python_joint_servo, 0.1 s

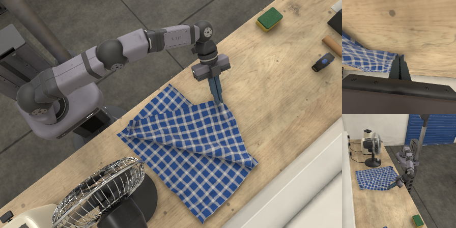R joints -73 66 40 -47 77 100, 422 510 19, 69 -18 -70, 26 97 0, 3. Torso joints 755. Camera 536 183 926, -20 16 -97, 63 78 0
arm.servo_j([-1.268, 1.150, 0.694, -0.814, 1.349, 1.741])
arm.gripper.move(0.003)
torso.move(0.755)

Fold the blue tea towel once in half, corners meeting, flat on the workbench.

arm.servo_j([-1.246, 1.038, 0.842, -0.817, 1.324, 1.770])
arm.gripper.move(0.005)
